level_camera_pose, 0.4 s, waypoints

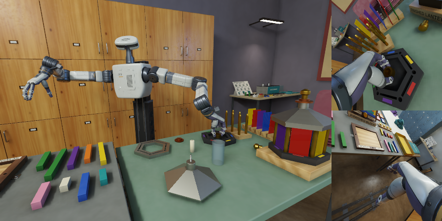R -734 86 906, 0 100 0, -36 0 -93, 96, tips 15 -12 123, 21 106 124, 4 106 125, -13 107 122, -28 104 102. L 291 335 856, 0 100 0, -92 0 -39, 27, tips 15 -24 124, 24 -67 125, 6 -66 125, -10 -42 56, -22 -42 51. Base. Camera 368, -1 21 98, 100 4 0
R316521476500600500464500407096t500500500i500500500m500500500r500500500l500500500 L573584464500600500408500461027t500500500i500500500m500500500r500500500l500500500 B500500500

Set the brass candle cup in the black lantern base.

L573584464500600500408500461013t500489498i499505499m500506498r500500501
